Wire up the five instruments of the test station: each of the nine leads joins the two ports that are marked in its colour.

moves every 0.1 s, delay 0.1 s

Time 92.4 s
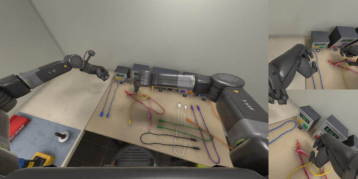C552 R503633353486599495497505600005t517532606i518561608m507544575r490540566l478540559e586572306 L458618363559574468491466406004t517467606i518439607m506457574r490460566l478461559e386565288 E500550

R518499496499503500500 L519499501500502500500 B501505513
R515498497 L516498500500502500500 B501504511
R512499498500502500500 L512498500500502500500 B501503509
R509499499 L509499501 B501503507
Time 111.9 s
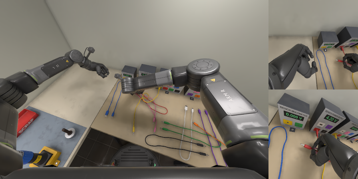C552 R500640349486599505567506574000t517541606i519556607m506544567r490542559l478540554e562562313 L453618368557574464487466407004t517467606i518439607m506457574r490460566l478461559e389566291 E500550

Rt502510494i502491495m500500499
Rm500500499r499501499l501501499
Rt501511493i501490494m500500499
Ri501489494m500500499r500501499
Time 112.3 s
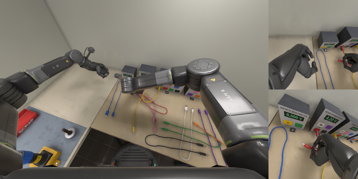C553 R500640349486599505567506574000t518541606i519556608m506544566r490542558l479541553e562562313 L453618368557574464487465407004t517467606i518439607m506457574r490460566l478461559e389566291 E500550

Rt502512493m500500499l500500499
Rt502513492i502488493m500500498r500500499
Ri503488492r500500498l500500499
Rt502514492i501487492m500501499
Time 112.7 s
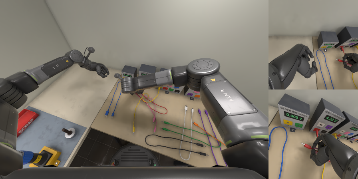C553 R500640349486599505567506574000t517541606i521556608m506544564r490542557l478541552e561562313 L453618368557574464487466407004t517467606i518439607m506457574r490460566l478461559e389566291 E500550

Rm500501499r500501499
Rt503511494i502489494l500500499
R503497499500501500500t502506497i500494496m500500499r499501499l500501499
R506495497500503500500t502504498i500495497
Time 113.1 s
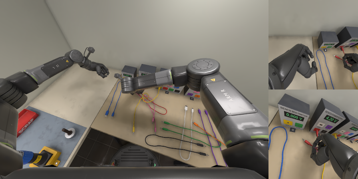C553 R500640349486599505567506574000t516543605i519555607m506545563r490543556l478542551e562562313 L453618368557574464487466407004t517467606i518439607m506457574r490460566l478461559e389566291 E500550

R510492495500507500500
R516488492500512500500
R522484490499516500500
R524482488499517500500
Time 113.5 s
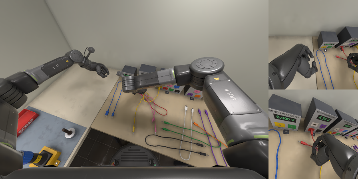C553 R505636347487599507576506565000t516543605i520555607m506545562r489543556l478542551e564561313 L453618368557574464487465407004t517467606i518439607m506457574r490460566l478461559e389566291 E500550

R525483489499517499500
R525484489499518499500t502506498i500494497
R524486489499518500500t503507497i501492496e510489499
R524489488499517500500t503505498i501494497e509483499
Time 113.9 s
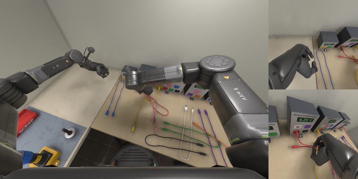C553 R516629342489599509591506541000t516543605i519555608m506545562r489543556l478542551e571557312 L453618368557574464487466407004t517467606i518439607m506457574r490460566l478461559e389566291 E500550

R525491488499518499500e508482499
R525494488499518499500t502505498e507484499
R525496489499518500500e509485498
R524497489499518500500e511488497
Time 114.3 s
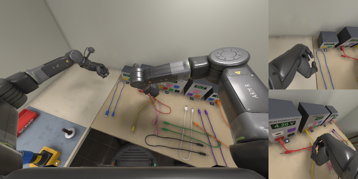C553 R526626337492599511599506515000t516543605i520555608m506545562r489543556l478542551e575550312 L453618368557574464487465407004t517467606i518439607m506457574r490460566l478461559e389566291 E500550

R524500488499517500500e514496496
R525503488499517500500e514500496
R525505489499518500500e513497496
R524506489499518500500e512496496
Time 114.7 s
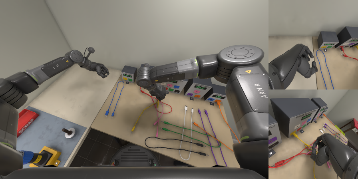C552 R535627334494599511600506493000t516543605i520555608m506545562r489543556l478542551e579549311 L453618368557574464487465407004t517467606i518439607m506457574r490460566l478461559e389566291 E500550

R523507489499517500500e514500495
R521507490499515500500
R517505492500512500500
R512504494500508500500
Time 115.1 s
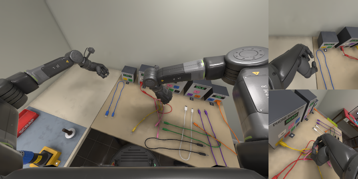C552 R544631329497599511595506468000t516543605i520555608m506545562r489543556l478542551e586549308 L453619369557574464487466407004t517467606i518439607m506457574r490460566l478461559e389566291 E500550

R507501496500505500500
R503500498
hold
hold
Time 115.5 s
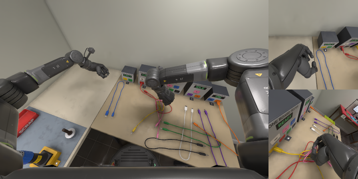C552 R546631329498599511593506464000t516543605i520555608m506545562r489543556l478542551e587550308 L453619369557574464487465407004t517467606i518439607m506457574r490460566l478461559e389566291 E500550

hold
hold
hold
hold
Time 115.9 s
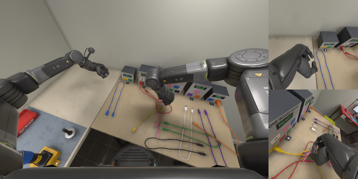C552 R546631329498599511593506464000t516543605i520555608m506545562r489543556l478542551e587550308 L453619369557574464487466407004t517467606i518439607m506457574r490460566l478461559e389566291 E500550

hold
hold
hold
hold
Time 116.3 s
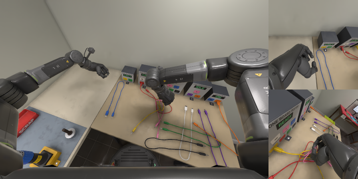C552 R546631329498599511593506464000t516543605i520555608m506545562r489543556l478542551e587550308 L453619369557574464487466407004t517467606i518439607m506457574r490460566l478461559e389566291 E500550

hold
hold
Rt502504498i500495497m500500501r500500501l501499501
R501499499t502499500i500499499m500499505r500500503l501498503
Rt502493501i499504500m500499509r501496506l501498506
